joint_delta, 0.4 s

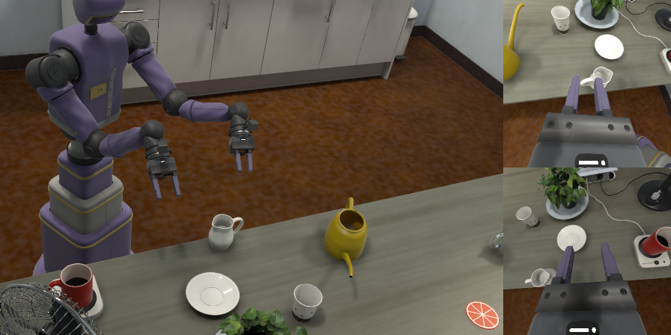R joints 38 -8 -9 97 143 81 29, 508 -165 274, 75 -43 -51, -50 -87 1, 41. L joints 51 0 13 65 37 -73 128, 562 112 236, 65 -57 -50, -66 -75 0, 22. Torso joints 388. Camera 1252 -1083 1334, -38 68 -62, 80 58 15

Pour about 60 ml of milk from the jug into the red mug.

R510499499518499513490500 L505493509529489480508500 T458
